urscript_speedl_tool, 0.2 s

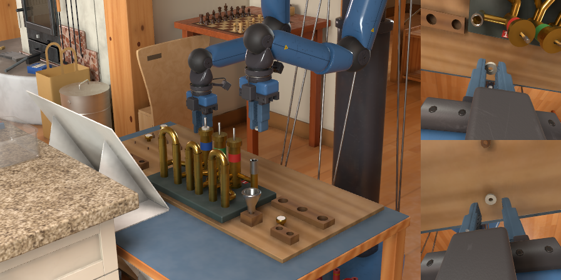R -47 774 2024, 0 100 0, -65 0 76, 35. L 105 626 1663, 0 100 0, -66 0 75, 18. Base. Camera 829, -1 37 93, 100 3 0

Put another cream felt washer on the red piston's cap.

speedl(in_tool([0.000, 0.000, 0.000, 0.00, 0.00, 0.00]), a=5) # right
rq_move(161) # right
speedl(in_tool([0.166, 0.115, -0.096, 0.00, 0.00, 0.00]), a=5) # left
rq_move(219) # left
set_base([0.000, 0.000, 0.00])
